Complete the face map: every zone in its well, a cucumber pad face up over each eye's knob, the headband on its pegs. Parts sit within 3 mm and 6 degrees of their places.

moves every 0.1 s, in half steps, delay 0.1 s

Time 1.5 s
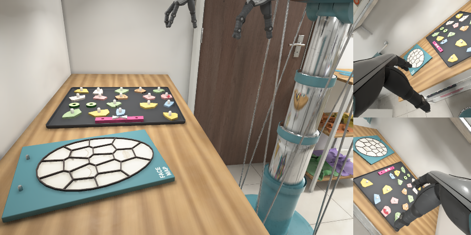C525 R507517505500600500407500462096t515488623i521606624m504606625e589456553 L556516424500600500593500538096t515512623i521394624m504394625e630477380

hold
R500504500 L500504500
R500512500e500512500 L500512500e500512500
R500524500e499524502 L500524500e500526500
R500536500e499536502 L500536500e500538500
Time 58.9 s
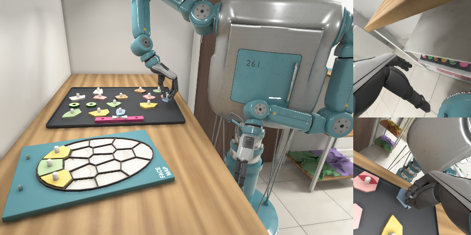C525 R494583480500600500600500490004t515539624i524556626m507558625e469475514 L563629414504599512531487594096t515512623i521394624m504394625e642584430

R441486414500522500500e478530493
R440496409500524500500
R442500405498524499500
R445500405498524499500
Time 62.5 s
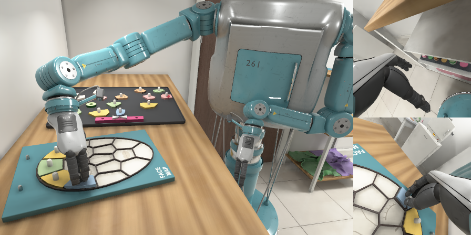C525 R451589351500600500541500409004t516538625i524555626m506557625e467535436 L563629414504599512531487594096t515512623i521394624m504394625e642584430

R500508500
hold
Rt501508498
Rt501506498
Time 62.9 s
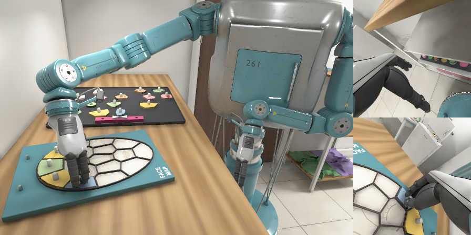C525 R452590351500600500541500409004t516538625i524555626m506557625e467535436 L563629414504599512531487594096t515512623i521394624m504394625e642584430

Rt501507498
Rt500503499i499499499m500499499
R500500500t500500501i500499500m500499500
Rt500499500i500501500m500501500
R499500502t500498500i500502500m500502500
R499500502t500498500i500503500m500503500
R500498500t500497500i500503500m500503500
R500484500t500493500i500507500m500506500
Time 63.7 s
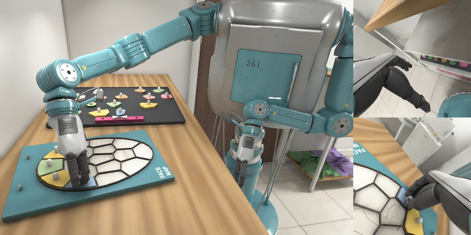C525 R451590351500600500541500409009t516535625i524558626m506560625e467535436 L563629414504599512531487594096t515512623i521394624m504394625e642584430

R500462500t500495499i500505500m500504500
R489452521m500501500
R469460559500498500500
R454476589500496500500t499500500
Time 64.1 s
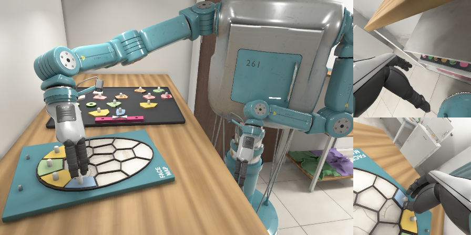C525 R451583352500600500541500409018t516531624i524563626m506564625e464533439 L563629414504599512531487594096t515512623i521394624m504394625e642584430

R450490603
R453498606501496498500
R455500607501494498500
R458500609
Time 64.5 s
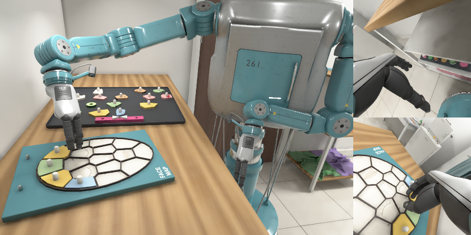C525 R440580375500600500543500410018t515530624i524563626m506563625e456532458 L563629414504599512531487594096t515512623i521394624m504394625e642584430

R462500611500496500500
R468500613500496500500
R472500613501496498500
R476500615501496498500
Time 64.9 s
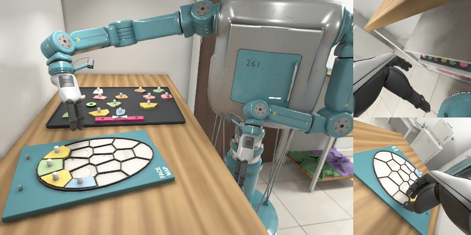C525 R433580398499600500546500411018t515530624i524563626m506563625e452526478 L563629414504599512531487594096t515512623i521394624m504394625e642584430

R479500615501496498500
R486500615500496500500
R492500616500494500500
R496500617e518414542
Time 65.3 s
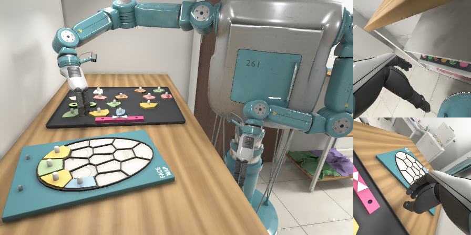C525 R429580423499600500549500413018t515530624i524563626m506563625e452509495 L563629414504599512531487594096t515512623i521394624m504394625e642584430

R499500616501496498500
R506500616501496498500
R511500616501494498500
R516500615
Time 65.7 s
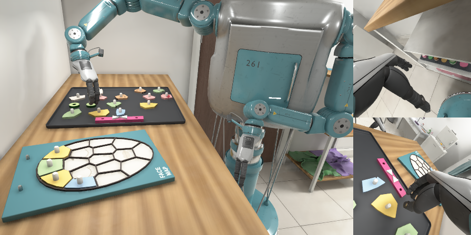C525 R429580447499600500551500414018t515530624i524563626m506563625e457493503 L563629414504599512531487594096t515512623i521394624m504394625e642584430

R522500614501496498500
R527500613500494500500
R530500612500494500500
R536500611501496498500e533480541
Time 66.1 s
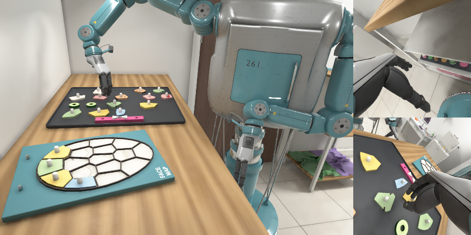C525 R434580471499600499554500416018t515530624i524563626m506563625e463484511 L563629414504599512531487594096t515512623i521394624m504394625e642584430

R538500610503496499500
R544502609503496499500
R548500607501496498500
R550500604500496500500
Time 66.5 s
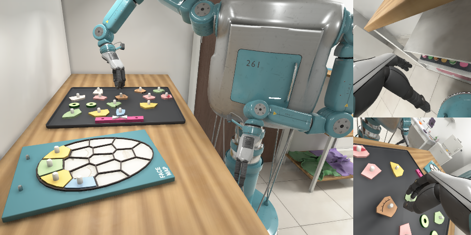C525 R443580494500600500556500417018t515530624i524563626m506563625e471480519 L563629414504599512531487594096t515512623i521394624m504394625e642584430

R554500601500494500500
R556504598e538494534
R556506591501496498500e536500533
R547510575e528504527
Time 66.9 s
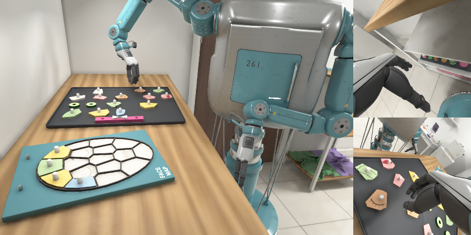C525 R454581515499600499558500419018t515530624i524563626m506563625e479477526 L563629414504599512531487594096t515512623i521394624m504394625e642584430

R533516552503498499500
R519516529
hold
hold
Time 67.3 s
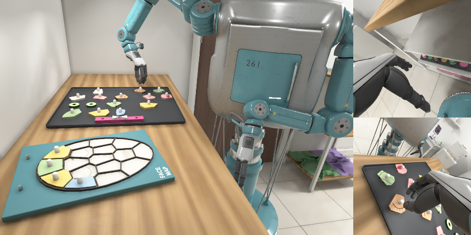C525 R461583525500600500559500420018t515530624i524563626m506563625e483479531 L563629414504599512531487594096t515512623i521394624m504394625e642584430

hold
R500516500
R502530501
R500538500
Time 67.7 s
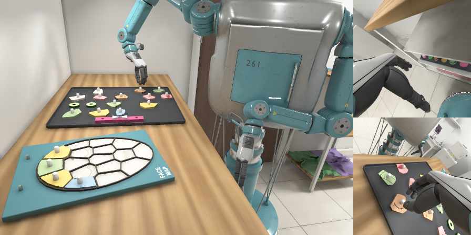C525 R461585525500600500560500420018t515530624i524563626m506563625e482480531 L563629414504599512531487594096t515512623i521394624m504394625e642584430

R500536500t500503500i500496500m500497500
R500528500t500505500i500493500m500495500
R500518500t500505500m500495500
Rt500505500i499493499m500495500
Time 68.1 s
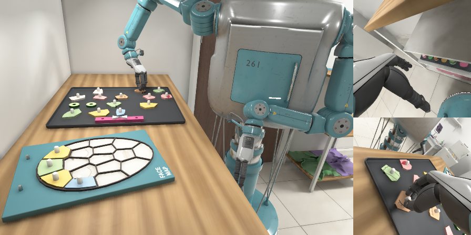C525 R461592525500600500559500420011t515534624i524559626m506560625e480485531 L563629414504599512531487594096t515512623i521394624m504394625e642584430

Rt500505500i499493499m500495500
R500502500t500499500i500495500m500495500
Rt500502499i500498499m500499499
Rt501507498i499498499m500498499
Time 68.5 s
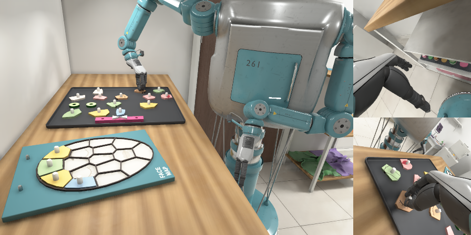C525 R461592525500600500559500420005t515535625i525554626m506555626e479486531 L563629414504599512531487594096t515512623i521394624m504394625e642584430

Rt501510497i499498498m500498498
Ri499496499
R500492500t501508498
R501474498t501506499
R499456483500506500500
